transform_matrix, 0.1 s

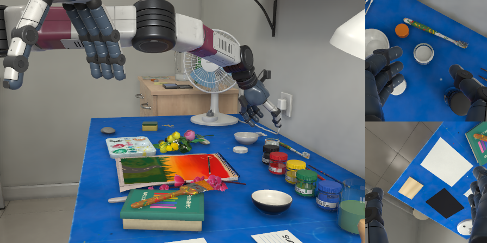R 535 81 311, 0 0 -100, 0 100 0, 126, tips 0 -75 145, 23 74 147, 0 74 147, -23 74 147. L 504 866 110, 20 54 -82, 94 -34 0, 68, tips 0 44 145, 23 -42 146, 0 -42 146, -23 -42 146. Camera 933 -246 351, -54 81 -21, 83 56 1
right matrix: -1.000 0.000 0.000 0.535 0.000 1.000 0.001 0.081 0.000 0.001 -1.000 0.311; gripper: 0.126; thumb: 0.000 -0.075 0.145; index: 0.023 0.074 0.147; middle: 0.000 0.074 0.147; ring: -0.023 0.074 0.147
left matrix: 0.280 0.940 0.197 0.504 0.770 -0.342 0.539 0.866 0.574 0.001 -0.819 0.110; gripper: 0.068; thumb: 0.000 0.044 0.145; index: 0.023 -0.042 0.146; middle: 0.000 -0.042 0.146; ring: -0.023 -0.042 0.146

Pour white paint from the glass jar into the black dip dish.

right matrix: -1.000 0.000 0.000 0.535 0.000 1.000 0.000 0.082 0.000 0.000 -1.000 0.311
left matrix: 0.281 0.939 0.198 0.504 0.769 -0.343 0.539 0.871 0.575 0.000 -0.818 0.105; gripper: 0.069; thumb: 0.000 0.045 0.145
